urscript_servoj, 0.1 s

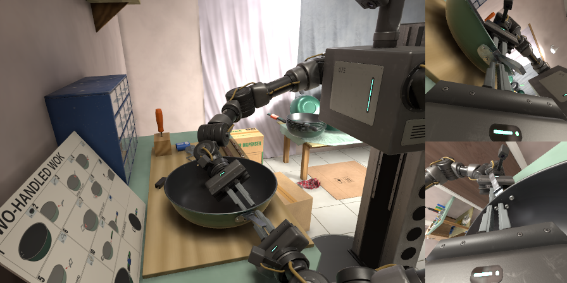R joints 76 -2 -96 57 -21 43 -89, 536 212 89, -31 91 -29, 86 14 -50, 12. L joints 56 58 -93 86 19 58 -67, 522 245 75, 13 -99 8, -72 -4 69, 7. Torso joints 596. Base. Camera 695 733 475, -14 -92 -36, -98 17 -5
servoj([1.3240, -0.0341, -1.6776, 0.9914, -0.3587, 0.7563, -1.5490]) # right
rq_move(228) # right
servoj([0.9729, 1.0199, -1.6266, 1.5063, 0.3247, 1.0068, -1.1745]) # left
rq_move(239) # left
set_torso([0.596])
set_base([0.000, 0.000, 0.0000])

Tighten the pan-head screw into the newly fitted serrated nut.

servoj([1.3543, -0.0329, -1.7998, 1.0051, -0.1702, 0.7779, -1.9098]) # right
servoj([0.9732, 1.0197, -1.6266, 1.5075, 0.3246, 1.0053, -1.1747]) # left
rq_move(255) # left
set_base([0.000, 0.000, 0.0003])
